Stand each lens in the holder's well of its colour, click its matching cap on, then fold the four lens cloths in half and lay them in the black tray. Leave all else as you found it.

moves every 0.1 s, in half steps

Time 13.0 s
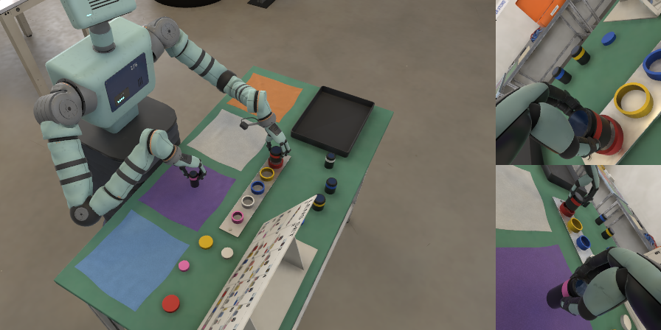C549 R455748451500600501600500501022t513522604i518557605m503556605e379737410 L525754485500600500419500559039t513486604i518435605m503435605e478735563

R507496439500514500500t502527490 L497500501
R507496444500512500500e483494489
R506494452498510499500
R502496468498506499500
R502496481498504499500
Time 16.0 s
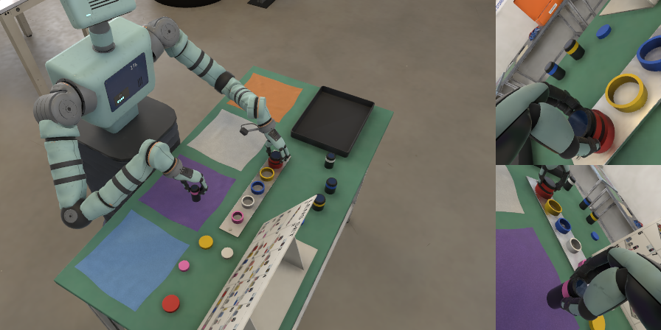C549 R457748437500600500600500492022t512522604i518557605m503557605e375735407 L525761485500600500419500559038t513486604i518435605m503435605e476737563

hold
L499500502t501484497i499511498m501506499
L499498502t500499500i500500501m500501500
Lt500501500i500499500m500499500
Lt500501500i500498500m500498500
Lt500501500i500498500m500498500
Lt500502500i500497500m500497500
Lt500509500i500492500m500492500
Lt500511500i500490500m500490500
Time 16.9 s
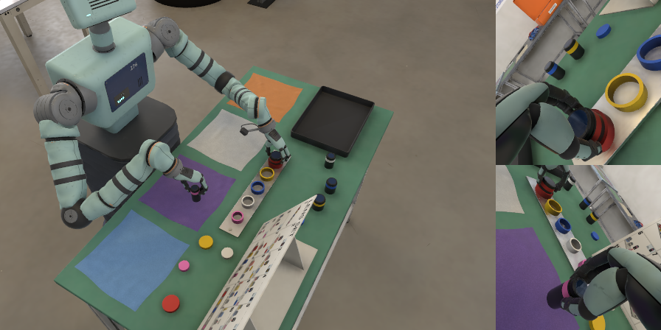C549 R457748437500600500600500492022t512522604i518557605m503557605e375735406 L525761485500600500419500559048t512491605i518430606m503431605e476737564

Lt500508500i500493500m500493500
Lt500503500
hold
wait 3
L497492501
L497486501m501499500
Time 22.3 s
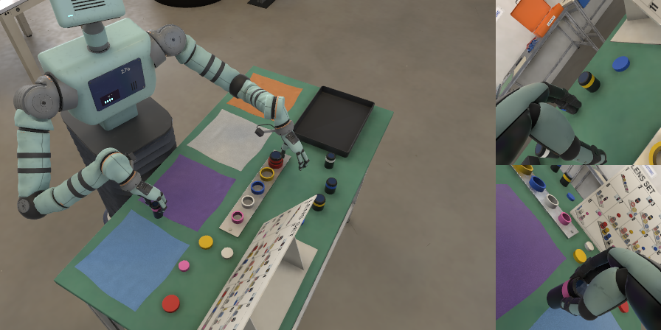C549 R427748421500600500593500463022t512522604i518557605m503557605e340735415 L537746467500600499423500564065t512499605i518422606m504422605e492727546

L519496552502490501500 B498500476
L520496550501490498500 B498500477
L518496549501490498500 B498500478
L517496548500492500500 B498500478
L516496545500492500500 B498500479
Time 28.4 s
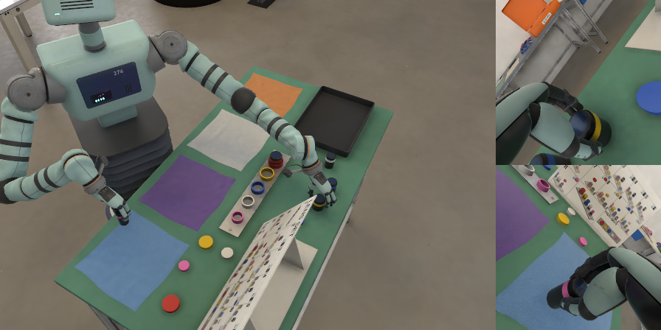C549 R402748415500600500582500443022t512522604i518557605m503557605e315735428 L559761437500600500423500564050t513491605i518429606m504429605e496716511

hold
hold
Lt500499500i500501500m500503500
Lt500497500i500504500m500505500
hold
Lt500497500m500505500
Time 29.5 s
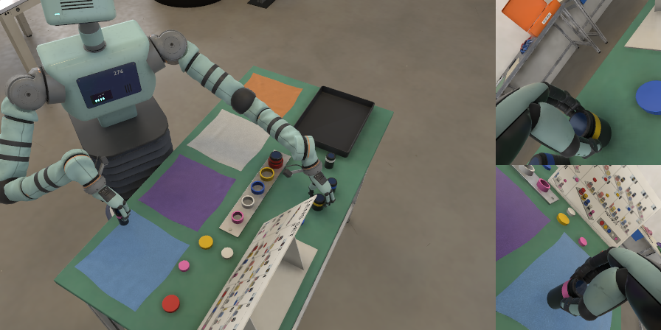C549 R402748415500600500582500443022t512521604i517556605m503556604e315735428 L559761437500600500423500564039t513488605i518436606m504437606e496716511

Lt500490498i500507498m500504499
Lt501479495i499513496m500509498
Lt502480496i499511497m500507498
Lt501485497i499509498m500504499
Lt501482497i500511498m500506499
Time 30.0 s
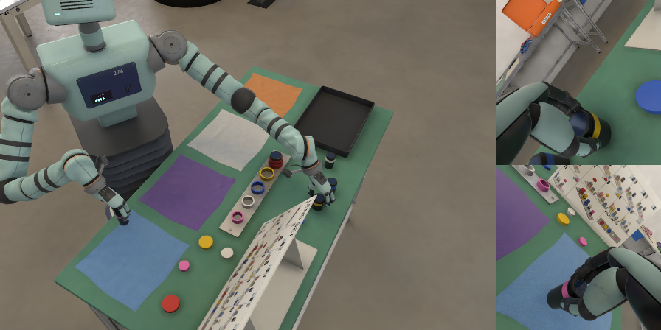C549 R402748415500600500582500443022t512521604i517556605m503556604e315735428 L559762437500600500423500564036t513486604i517438605m503438605e496716511

Lt501479495i500513497m500507498
hold
Lt502478495i499515497m501508498
hold
hold
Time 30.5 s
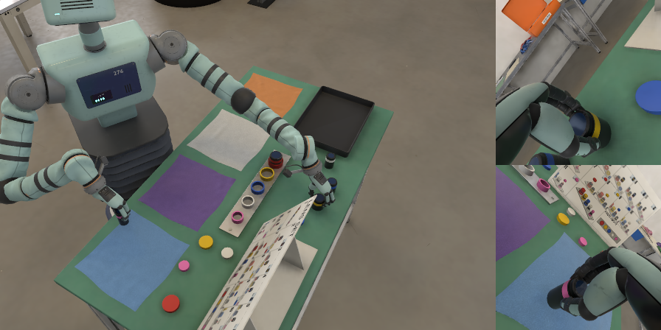C549 R402748415500600500582500443022t512521604i517556605m503556604e315735428 L559762437500600500423500564035t513486605i518438606m503438605e496716511

L497490501
L497486501
L497476501
L496468503
L495462506
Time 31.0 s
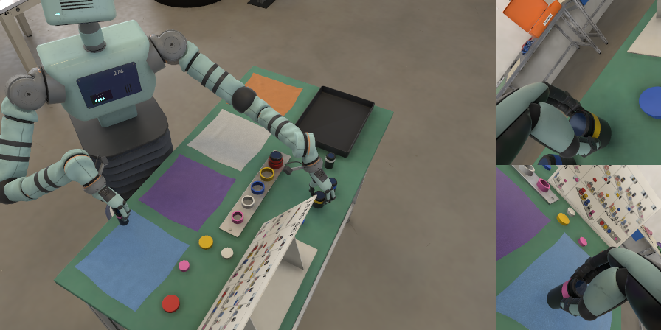C549 R402748415500600500582500443022t512521604i517556605m503556604e315735428 L559757437500600500423500564035t513486605i518438606m504438605e496715511

L488462510t502475493i499516495m500509497
L478468518t502472492i499518495m500510497
L467476526t502469491i499520494m500511497
L457486534
L448492539
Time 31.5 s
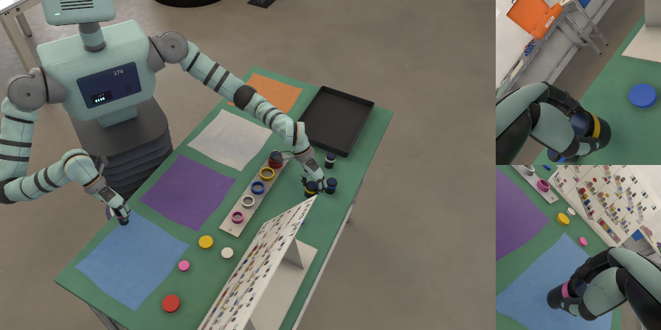C549 R402748415500600500582500443022t512521604i517556605m503556604e315735429 L551751443500600500423500564035t513486605i517439605m503438605e497720521

L444494542
L443496544
L445496544
L445496544
L443496544
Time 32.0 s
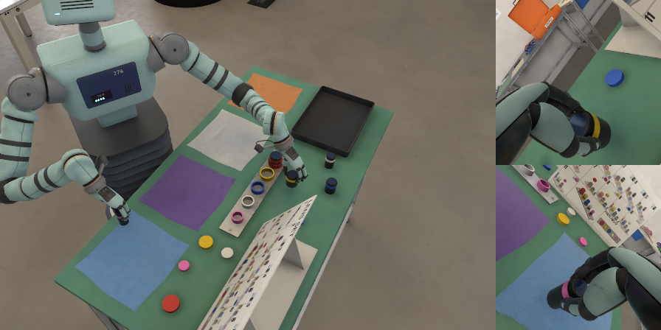C549 R402748415500600500582500443022t512521604i517556605m503556604e315735428 L536751455500600500423501564035t513486605i517439605m503438605e494729536

L443494544
L446496543
L446496543
L447496541
L451498536
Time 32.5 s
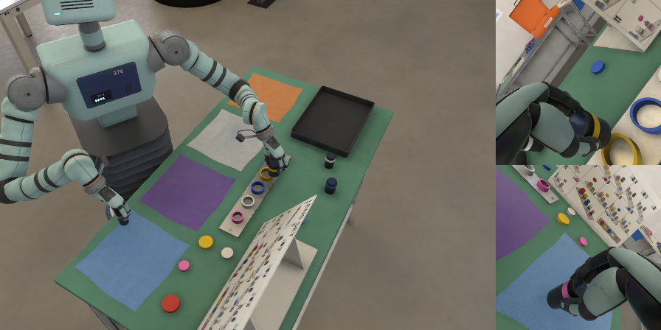C549 R402748415500600500582500443022t512521604i517556605m503556604e315735428 L521750466500600500423501564035t513486605i517439605m503438605e490734548

L462502528
L472506520
L486510511
L495510506
L497506501
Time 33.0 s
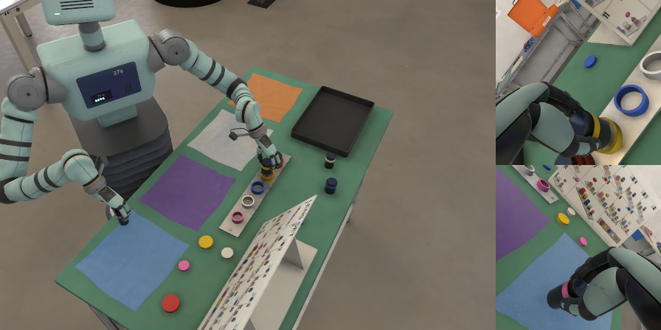C549 R402748415500600500582500443022t512521604i517556605m503556604e316735428 L516753469500600500423500564035t513486605i517439605m503438605e488736553

L497502501
hold
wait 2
L499498502
L500498500501500498500
L500498500
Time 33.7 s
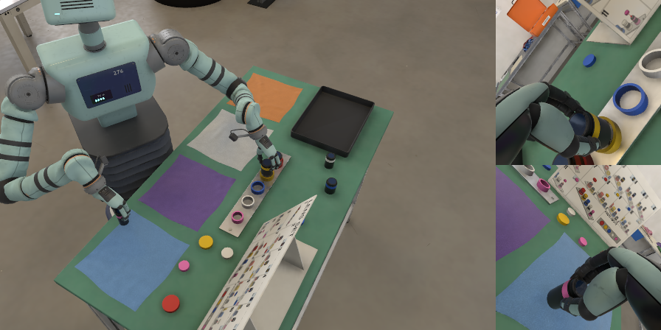C549 R402748415500600500582500443022t512521604i517556605m503556604e316735428 L516754469500600500423500564035t513486605i517439605m503438605e487736553

L500500500501500498500
L497502501
L497504501
L499506502
L499506502
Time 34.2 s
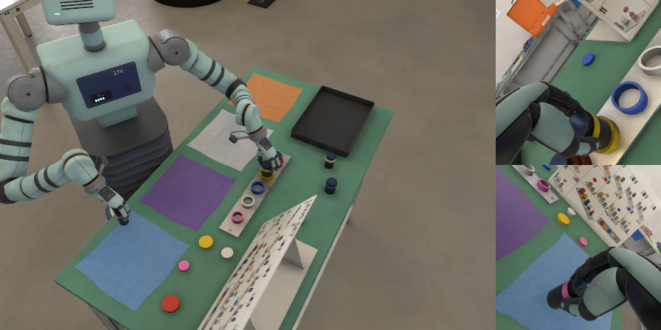C549 R402748415500600500582500443022t512521604i517556605m503556604e316735428 L517756469501600501423500564035t513486605i517439605m503438605e487737553

L497506501503500499500
L497508501
L497508501
L497508501
L499506502
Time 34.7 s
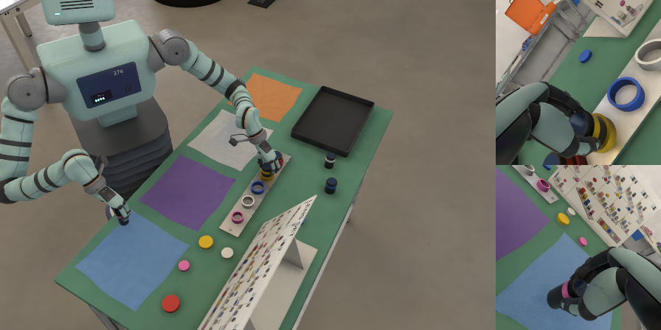C549 R402748415500600500582500443022t512521604i517556605m503556604e316735428 L516759469501600502423499564035t513486605i517439605m503438605e486737553

L499504502
L497502501
L497502501t501470490m501512496
hold
hold
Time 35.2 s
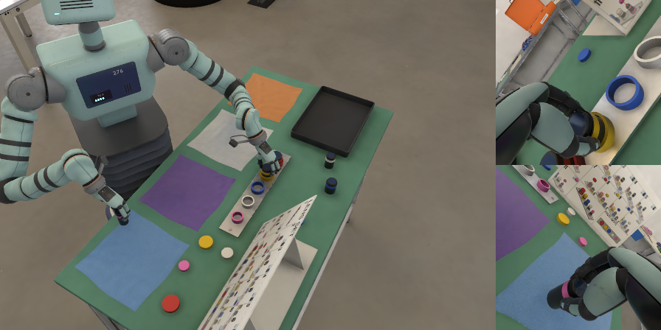C549 R402748415500600500582500443022t512521604i517556605m503556604e316735429 L517760469501600502423500564034t512485604i517439605m503438605e486738553

L499500502t501484497i500510498m501506498
L499498502t500500501i500501500m500500501
Lt500501500i500499500m500499500
L497498501t500501500i500498500m500498500
L497494501t500501500i500498500m500498500
L499488502t500502500i500497500m500497500
L499478502t500507500i500492500m500492500
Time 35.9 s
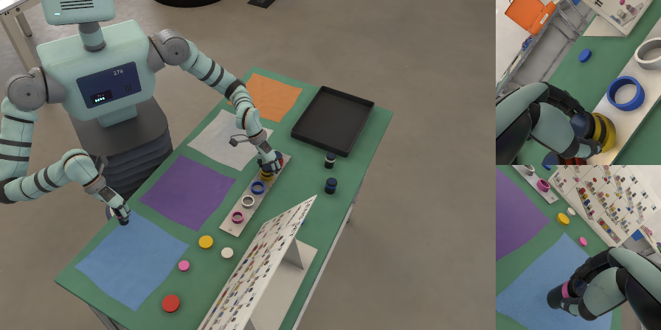C549 R402748415500600500582500443022t512521604i517556605m503556604e316735428 L517758469501600502423499564042t512489605i517435605m503435606e486738553

L499470502t500509500i500490500m500490500
L502464501t500507500
L508464497500498500500t500503500
L521470493
L537478492
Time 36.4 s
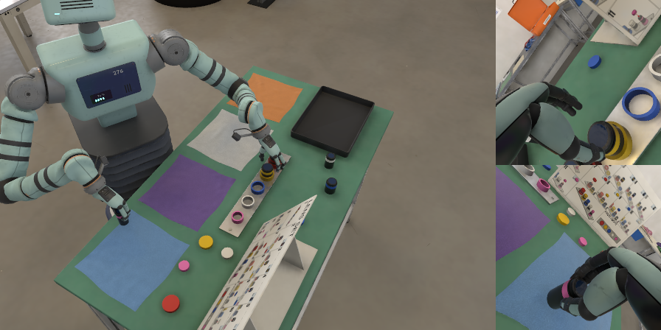C549 R402748415500600500582500443022t512521604i517556605m503556604e316735428 L520751468501600502422499563058t512496605i517426605m503426606e489735551

L553486488498498499500m501500500
L562492483
L567494481498498499500
L567494481498496499500
L567494481t501497500i500502500m500502500
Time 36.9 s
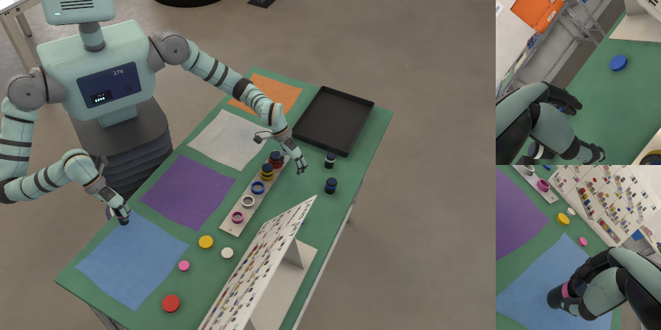C549 R402748415500600500582500443022t512521604i517556605m503556604e316735428 L538750463500600501421499561058t512496605i517426605m504425606e494730544

L567494481498498499500t500499500i501500500m500500499
L567494481498498499500t500496500i500503500m500502500
L569494482t500501500i500499500m500499500
L569494482499496497500
L566494483
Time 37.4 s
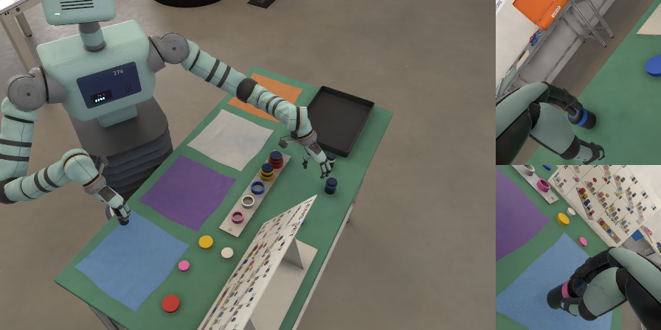C549 R402748415500600500582500443022t512521604i517556605m503556604e315735428 L558749458499600501420499560056t513495605i518426606m504426605e499722533

L563496484499498497500
L559498484498498499500t500502500
L546502487499498497500t500497500i500503500m500502500
L534506490499498497500t500499500i500501500m500501500
L520510496499498497500t500496500i500503500m500502500
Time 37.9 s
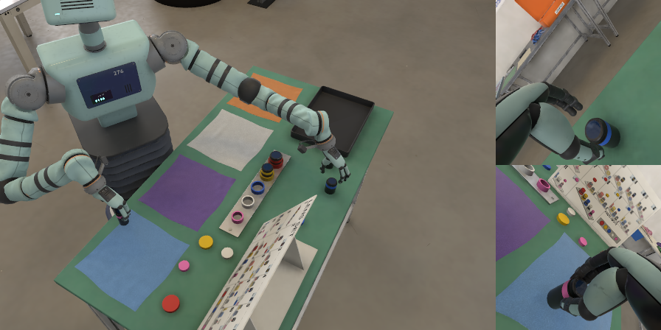C549 R402748415500600500582500443022t512521604i517556605m503556604e315735429 L571751455499600500419499558055t513494605i518428605m504427605e501713521

L507514499t500501500i500499500m500499500
L500512500
L497506501m500499500
hold
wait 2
L496498503
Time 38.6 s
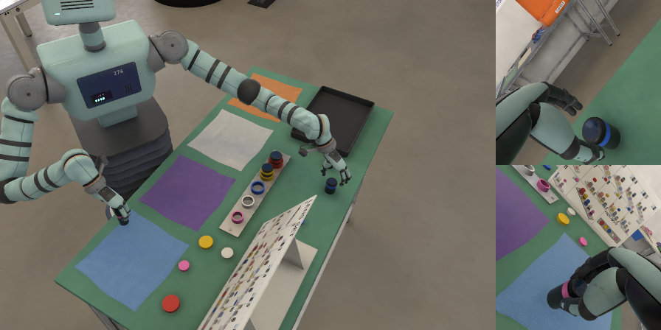C549 R402748415500600500582500443022t512521604i517556605m503556604e315735428 L572754454500600500419500558056t512495605i518427606m504426605e501713520

L496500503t500499500m500501500
L497504501t500497500i500502500
L497510501t500500499i500501500m500502500
Rt504527490m500492498 L496514500t500497500i500502500
L496516503t501489499i500508499m500505499
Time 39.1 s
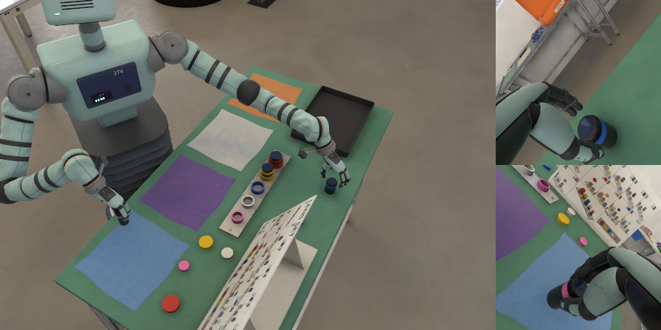C549 R402748415500600500582500443022t512521604i517556605m503556605e315735428 L572757454500600500419500558054t513494604i518428605m504428605e500714520

L496514503t500497500i500501500m500501500
L497512501t500491500i500505500m500504500
L497508501t500504500i500497500m499500500
L497504501
Lt500505500m500499500
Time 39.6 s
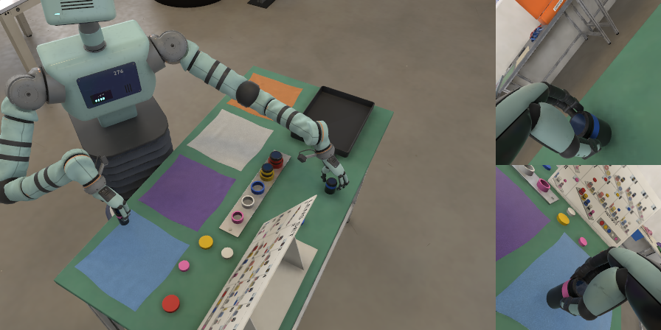C549 R402748415500600500582500443022t512521604i517556605m503556605e315735428 L572761454500600500419500558046t513489605i518431605m503431605e499715519

Li500499500
L496496503t500497500i500503500m500503500
Lt500495500i500505500m500505500
Li500505500
Lt500495500i500505500m500505500
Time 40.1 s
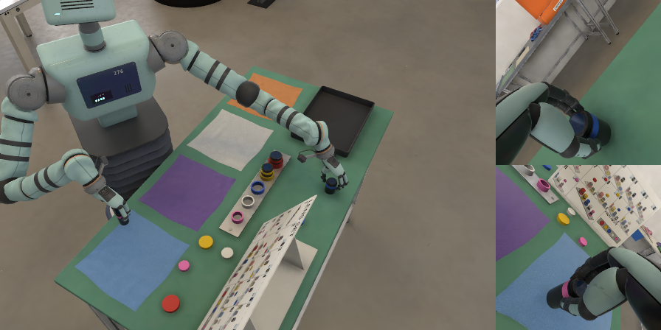C549 R402748415500600500582500443022t512521604i517556605m503556605e315735428 L572761454500600500419500558040t513487605i518434605m503434605e499715519

Lt500496500i500505500m500505500
Lt500496500i500505500m500505500
Lt500501500i500505500m500505500
Lt499500500i501500500m500501500
Lt500488498i500506499m500503499
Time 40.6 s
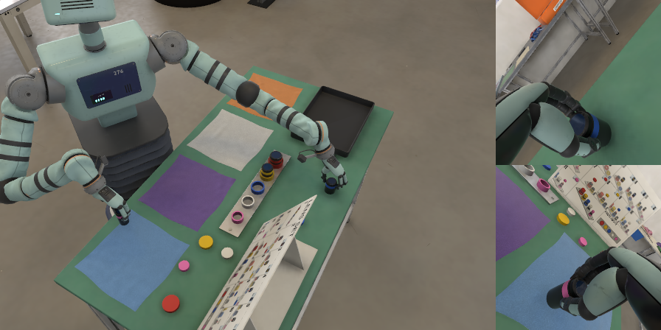C549 R402748415500600500582500443022t512521604i517556605m503556605e315735428 L572761454500600500419500558035t513486605i518438605m503439605e499715519

Lt502476494i500512497m500505498
Lt503469490i499518495m500509497
Rt502527490m501492497 Lt503472491
Lt503471490i499520494m501512496
hold
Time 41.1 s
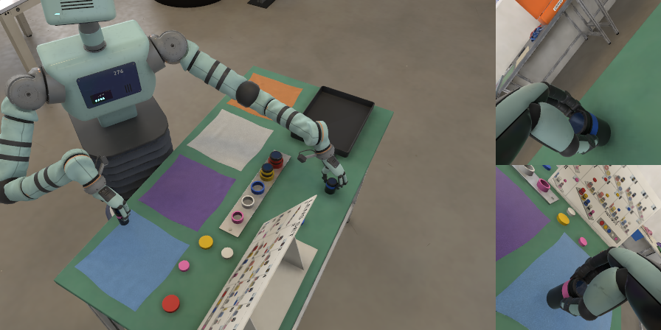C549 R402748415500600500582500443022t512521604i517556605m503556605e315735428 L572761454500600500419500558030t513482604i518439605m503439605e499715519

hold
L497492501
L497486501
L497478501
L496470503
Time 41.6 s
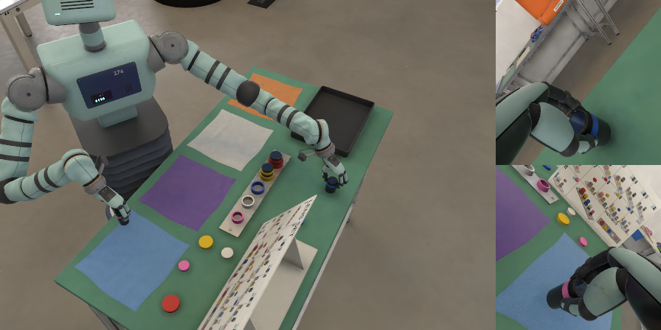C549 R402748415500600500582500443022t512521604i517556605m503556605e315735428 L572758454500600500419500558030t513482604i519439605m504439605e500715519

L492464503
L488462503
L477468502
L463476502500502500500
L448486501
